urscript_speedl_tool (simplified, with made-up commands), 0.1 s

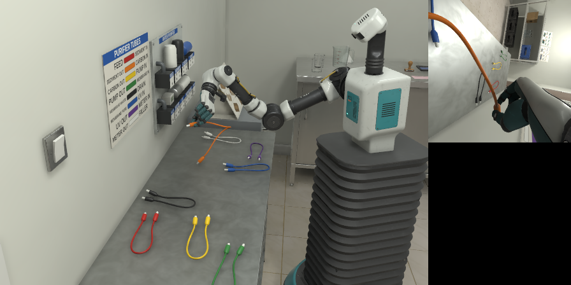R -77 627 1630, -68 66 -32, 48 8 -87, 2, tips 16 35 123, 17 59 124, 7 45 63, -10 43 56, -22 42 51. Base. Camera 1668, 0 40 92, 100 0 0

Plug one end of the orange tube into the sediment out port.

speedl(in_tool([-0.059, -0.207, -0.175, 0.58, 0.05, 0.47]), a=5)
rq_move(255)
set_thumb([0.000, 0.000, 0.000])
set_index([0.000, 0.000, 0.000])
set_middle([0.000, 0.000, 0.000])
set_ring([0.000, 0.000, 0.000])
set_little([0.000, 0.000, 0.000])
set_base([0.000, 0.000, 0.00])
